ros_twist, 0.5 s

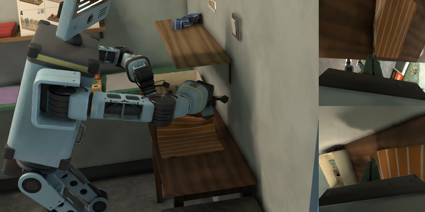R 618 82 75, 18 51 -84, 2 -86 -51, 2. L 398 96 81, 18 -34 -92, 0 -94 35, 2. Base. Camera 252 -1578 994, 8 89 -45, 99 -13 -8

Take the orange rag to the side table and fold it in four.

right_twist: {linear: {x: 0.001, y: -0.114, z: 0.017}, angular: {x: 0.18, y: 0.01, z: -0.01}}
right_gripper: {position: 0.001}
left_twist: {linear: {x: 0.001, y: -0.128, z: 0.019}, angular: {x: 0.56, y: -0.01, z: -0.01}}
left_gripper: {position: 0.000}
cmd_vel: {linear: {x: 0.000, y: 0.000}, angular: {z: 0.000}}
